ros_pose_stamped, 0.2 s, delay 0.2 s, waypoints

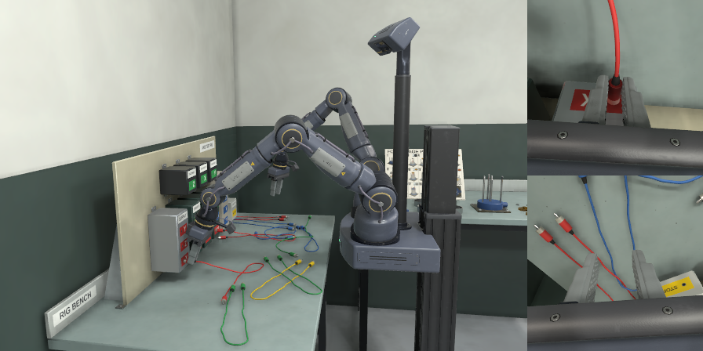R 481 -364 162, 19 -9 -98, 42 91 0, 34. L 640 309 79, 35 0 -94, 1 100 0, 14. Base. Camera 142 1599 574, 19 -97 -16, -98 -19 -2
right_pose: {position: {x: 0.4814, y: -0.3644, z: 0.1624}, orientation: {x: 0.215, y: 0.971, z: -0.022, w: 0.102}}
right_gripper: {position: 0.0345}
left_pose: {position: {x: 0.6401, y: 0.3089, z: 0.0789}, orientation: {x: 0.003, y: 0.984, z: -0.001, w: 0.178}}
left_gripper: {position: 0.0135}
base: {forward: 0.0000, left: 0.0000, turn_left: 0.000}

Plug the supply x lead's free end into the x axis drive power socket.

right_pose: {position: {x: 0.4816, y: -0.3636, z: 0.1626}, orientation: {x: 0.214, y: 0.971, z: -0.023, w: 0.104}}
left_pose: {position: {x: 0.6542, y: 0.3084, z: 0.0793}, orientation: {x: 0.001, y: 0.983, z: 0.001, w: 0.182}}
left_gripper: {position: 0.0000}
base: {forward: -0.0001, left: -0.0003, turn_left: 0.000}
